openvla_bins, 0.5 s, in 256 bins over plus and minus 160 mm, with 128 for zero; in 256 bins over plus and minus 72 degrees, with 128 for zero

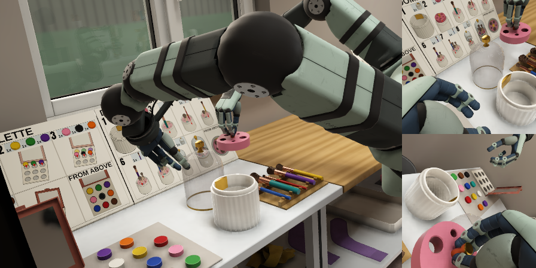R 87 -8 1048, 12 95 28, -61 29 -73, 3, tips 13 32 104, 21 49 106, 5 47 104, -8 36 47. L -39 61 771, 68 67 29, 39 0 -92, 22, tips 13 -22 105, 20 -57 105, 5 -57 105, -9 -34 56. Base. Camera 469, -12 -95 -28

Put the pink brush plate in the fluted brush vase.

123 148 43 131 151 134 0 128 126 129 128 129 128 128 129 128 128 128 128 128 128 128 128 128 128 68 128 128 128 128 128 128 128 128 128 128 128 128 128 128 128
